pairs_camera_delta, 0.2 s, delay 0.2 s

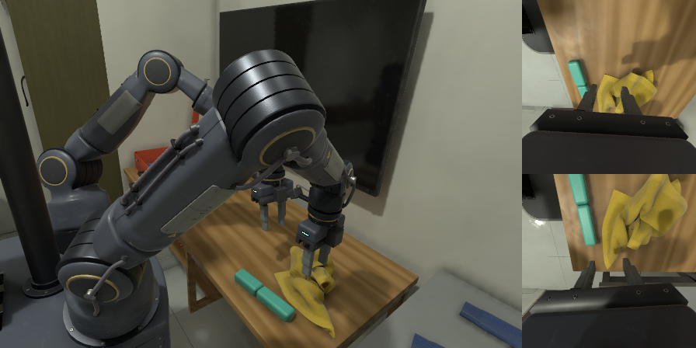R 124 205 654, -6 92 39, 73 -23 65, 50. L 35 138 798, 4 97 25, 83 -17 52, 44. Base. Camera 581, 6 -92 -39

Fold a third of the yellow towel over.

R: position x=+0 y=+0 z=+1 rotation rx=-0.1 ry=+0.0 rz=+0.0 | L: position x=+0 y=+0 z=+1 rotation rx=-0.1 ry=+0.0 rz=-0.1 | base forward=-2 left=-52 turn_left=-0.3
